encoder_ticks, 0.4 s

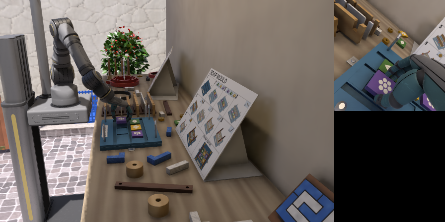R joints 76 26 14 107 44 48 -92, 336 -310 49, 0 17 -99, 100 1 0, 37, tips 12 14 105, 18 64 106, 3 64 106. Torso joints 534. Base. Camera 329 -1545 490, 16 94 -32, 99 -16 0
2914,2343,2204,3267,2549,2592,1004,37,12,14,105,18,64,106,3,64,106,534,0,0,2048

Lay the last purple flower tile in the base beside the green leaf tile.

2923,2356,2207,3260,2561,2599,989,22,13,26,103,18,56,105,4,59,104,534,0,0,2048
